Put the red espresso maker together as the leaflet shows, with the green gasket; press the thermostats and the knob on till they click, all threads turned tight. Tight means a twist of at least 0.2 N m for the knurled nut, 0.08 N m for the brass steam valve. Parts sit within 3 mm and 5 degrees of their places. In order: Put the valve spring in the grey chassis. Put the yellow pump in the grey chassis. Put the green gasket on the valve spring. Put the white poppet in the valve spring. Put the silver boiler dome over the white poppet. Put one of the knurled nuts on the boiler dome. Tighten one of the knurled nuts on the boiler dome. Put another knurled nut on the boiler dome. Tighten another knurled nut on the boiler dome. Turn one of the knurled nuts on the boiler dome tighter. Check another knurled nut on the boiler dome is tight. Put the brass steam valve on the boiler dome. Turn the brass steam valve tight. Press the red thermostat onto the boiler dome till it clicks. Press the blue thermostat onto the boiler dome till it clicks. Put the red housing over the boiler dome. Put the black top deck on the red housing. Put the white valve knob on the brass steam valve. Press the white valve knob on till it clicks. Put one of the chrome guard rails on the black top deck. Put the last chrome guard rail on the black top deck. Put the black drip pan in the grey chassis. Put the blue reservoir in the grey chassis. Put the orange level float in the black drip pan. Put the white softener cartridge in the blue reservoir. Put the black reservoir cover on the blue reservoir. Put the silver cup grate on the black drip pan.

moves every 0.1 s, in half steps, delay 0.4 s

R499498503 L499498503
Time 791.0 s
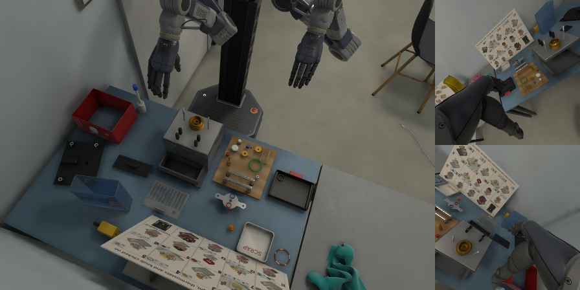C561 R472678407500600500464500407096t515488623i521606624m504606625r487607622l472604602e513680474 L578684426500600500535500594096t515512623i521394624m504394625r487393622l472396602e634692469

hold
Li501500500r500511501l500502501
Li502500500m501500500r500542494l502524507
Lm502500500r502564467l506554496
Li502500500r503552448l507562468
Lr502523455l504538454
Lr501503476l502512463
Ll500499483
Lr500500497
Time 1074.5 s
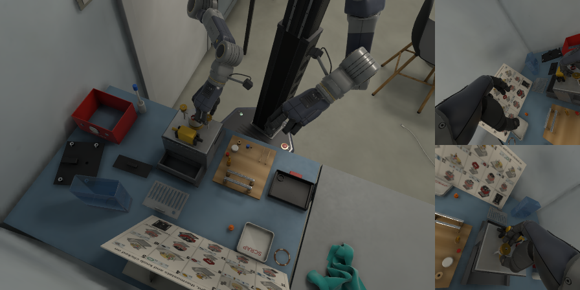C561 R503710395501600501440501420028t512524624i524567625m505568625r490542557l478542551e495670492 L551662355477597488586526544064t515493625i524414626m507414626r490459566l479461559e622673413

Rr500501503l500500502
Rr500500502
R503498501500500500500
R501498502r500500501l501500501
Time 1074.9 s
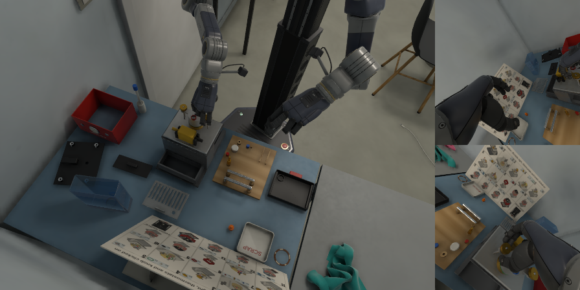C561 R502710395500600500484500401029t514525624i524568625m506568625r490540564l478540557e488667498 L551662355477597488586526544064t515493625i524414626m507414626r490459566l479461559e622673413

Rt501503500i500498500m500497500l501499501
Rt501504500i500497500
Rm500496500
Rt500504500i500497500m500496500
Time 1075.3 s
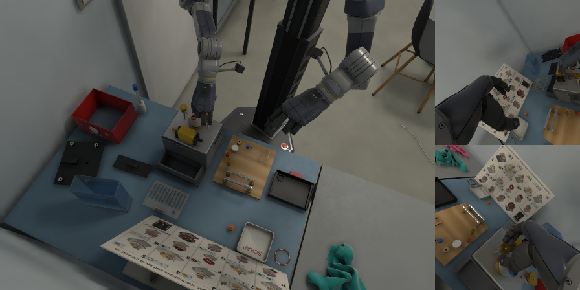C561 R503710395500600500485500401029t514525624i524568625m506568625r490540566l478540558e488667497 L551662355477597488586526544064t515493625i524414626m507414626r490459566l479461559e622673413

R502500503500502500500i500497500
Rt500499500i500496500m500501500
Rt500505499i499499500m500498499
Rt502516495i499494498m500492497r500500497l500501498
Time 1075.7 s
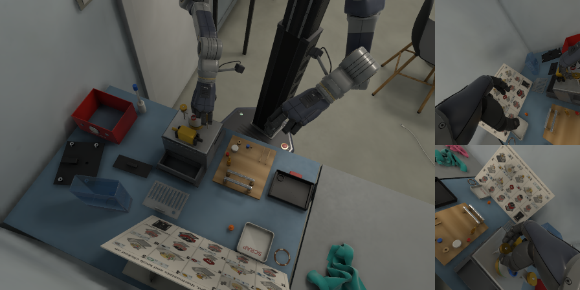C561 R502710395500600500485500401023t515528624i524566625m506565625r490540566l479539559e488667497 L551662355477597488586526544064t515493625i524414626m507414626r490459566l479461559e622673413

Rt503525491i498490496m500488495l501500497
Rt502519494i499491497m500491496r500500497l501501497
R501498502t502519494i499491497m500490496r500500497l501501497
R501498502500502500500r500500497
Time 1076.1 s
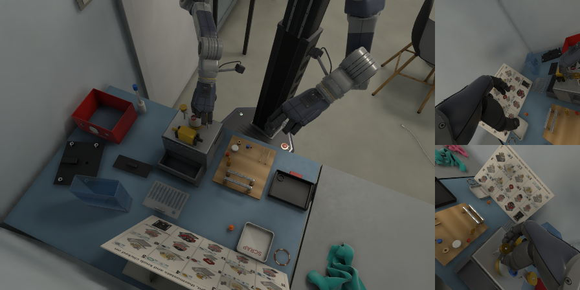C561 R502710395500600500484500401020t515530624i523564625m506564625r490540566l479539559e488667498 L551662355477597488586526544064t515493625i524414626m507414626r490459566l479461559e622673413

R501498502500504500500t503520493i498491497m499489496r500500497l500500498
R501498502500512500500t503521493i498490497m499489496r500500497l500500498
R501498502500520500500l500500498
R501498502500524500500t504524491i498489497m500487495r500501497l500501498
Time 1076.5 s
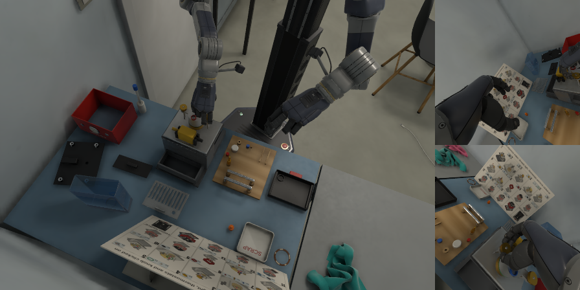C561 R502710395500600500483500401018t515531624i524563625m506564624r490540562l479540555e488667497 L551662355477597488586526544064t515493625i524414626m507414626r490459566l479461559e622673413

R501498502500524500500t506527489i498488496m500486494l500501498
R501498502500516500500
Rm499485494r500501499l500501499
Rt509527490
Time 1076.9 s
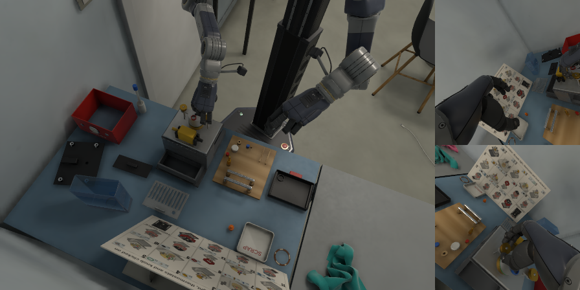C561 R503710395501600500471501404018t513531624i524563625m506564625r490540559l479540553e491669496 L551662355477597488586526544064t515493625i524414626m507414626r490459566l479461559e622673413

hold
Rr499501499
R501498502500506500500
R501498502500514500500
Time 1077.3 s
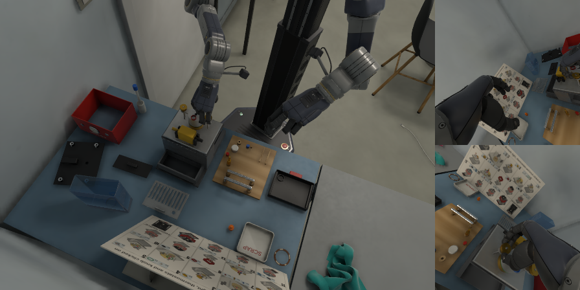C561 R503710395501600500464501407017t512531624i524563625m506564625r490541557l478542551e493669496 L551662355477597488586526544064t515493625i524414626m507414626r490459566l479461559e622673413

R501498502500514500500t509527489i497487496m500488494r500501499
R501498502500514500500e500498491
R503498501500520500500
R502498499498522501500
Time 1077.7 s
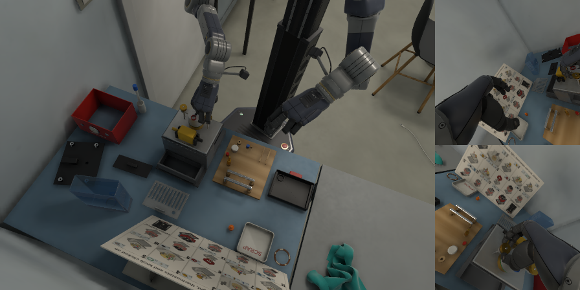C561 R502710395501600500459501409017t512531624i524563625m505562625r490542556l478542551e493670495 L551662355477597488586526544064t515493625i524414626m507414626r490459566l479461559e622673413

R500500500498516501500
hold
hold
hold
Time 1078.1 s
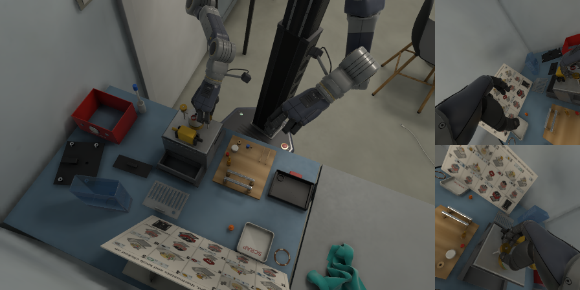C561 R503710395501600500447500415017t515531624i524562625m505563625r490543556l478542551e495670493 L551662355477597488586526544064t515493625i524414626m507414626r490459566l479461559e622673413

R498498501500506500500
R498498501500514500500
R498498501501514502500
R498498501501514502500
R497498502500520500500t509527489m500486494
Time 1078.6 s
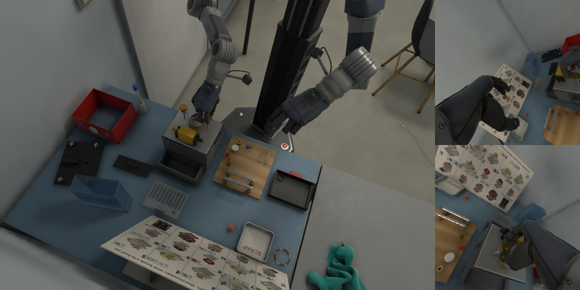C561 R503710395501600500445500416017t514531624i524562625m505563625r490543556l478542551e495670493 L551662355477597488586526544064t515493625i524414626m507414626r490459566l479461559e622673413

R497498502500524500500
R498498501500516500500
hold
Rt511528489i498489496
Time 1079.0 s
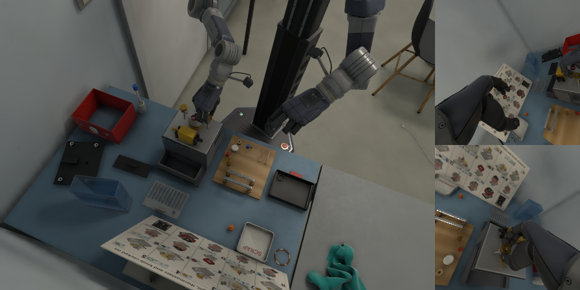C561 R503710395501600500435500424017t513531624i524561625m505563625r490543556l478542551e496670490 L551662355477597488586526544064t515493625i524414626m507414626r490459566l479461559e622673413

R498498504
hold
Rt509522493i498492497m500489496
Rt503508498i499497499m500496499
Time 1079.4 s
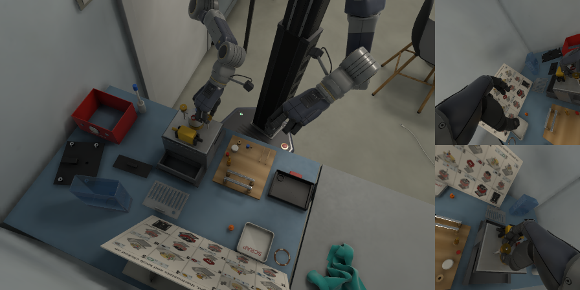C561 R503710395501600500430501428017t513531624i524561625m505563625r490543556l478542551e497670489 L551662355477597488586526544064t515493625i524414626m507414626r490459566l479461559e622673413

R498500501500500500500t500499500i500501500m500501500
Rt500498500i500502500m500502500
Rt501498500i500504500m500504500
R502500503500500500500t501497500i500504500m500505500
R502500503500498500500m500502500
hold
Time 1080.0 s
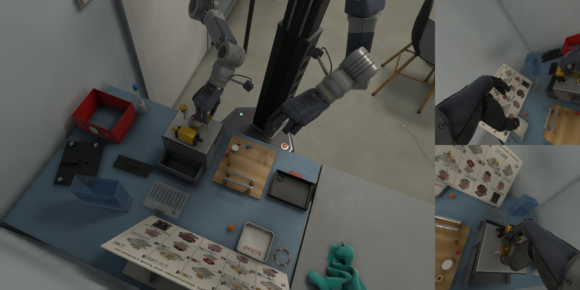C561 R502710395501600500430501428022t512527624i524563625m505565625r490543556l478542551e496670489 L551662355477597488586526544064t515493625i524414626m507414626r490459566l479461559e622673413

Rt501499500i500502500r500499502l500500502
Rt502499500m500501500r500498506l501498505
Rt502500500m501501500r500499505l500498503
Rr500499503l501498505
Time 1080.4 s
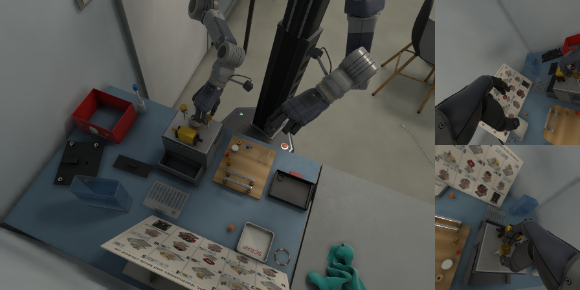C561 R502710395501600500431501428027t513525624i524566625m505568625r490543556l478542551e497670489 L551662355477597488586526544064t515493625i524414626m507414626r490459566l479461559e622673413

Rr500498503l500499504
R499496503i499501500r500498504l501499504
R499482503
R501468502r500500502
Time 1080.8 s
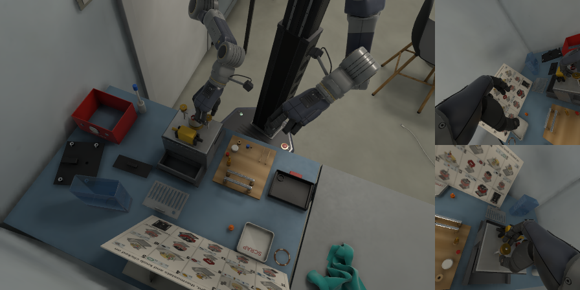C561 R502710395501600500431501428029t514524624i524568625m506568625r490541561l478540555e497670489 L551662355477597488586526544064t515493625i524414626m507414626r490459566l479461559e622673413

R501468502r500501501
R499472503r500501501e488492491
R499482503r500501501e489494493
hold
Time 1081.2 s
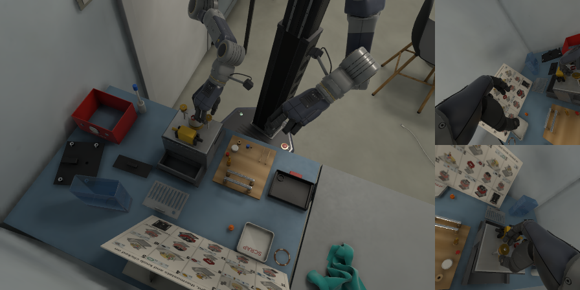C561 R503707395501600500431501428029t515525624i523569625m506569625r490539565l479539559e496670488 L551662355477597488586526544064t515493625i524414626m507414626r490459566l479461559e622673413

hold
hold
R472498516t500497500i500502500m500503500
R443498530
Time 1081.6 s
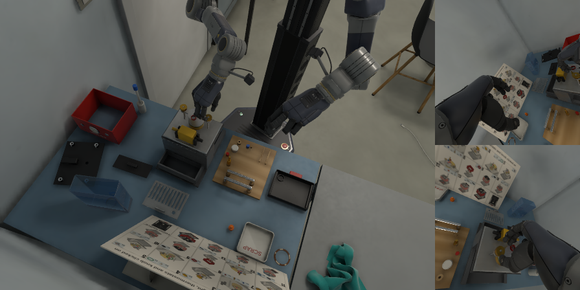C561 R502703395501600500431501428029t515525624i523569625m506569625r490540566l479539559e494669487 L551662355477597488586526544064t515493625i524414626m507414626r490459566l479461559e622673413

R422496542
R414496547498500501500e497506555
R426496540
R447498528500494500500
R474500515501462502500
